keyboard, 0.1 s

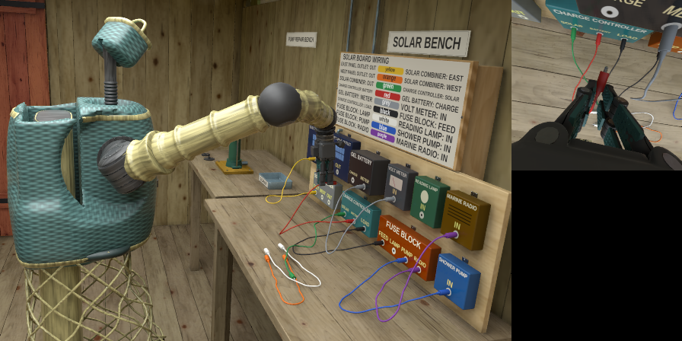R 282 473 1711, 10 100 2, 19 0 -98, 14. Base. Camera 726, 1 26 97, 100 -5 0

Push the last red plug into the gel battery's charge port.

> d11 r1 w3 q1 x14
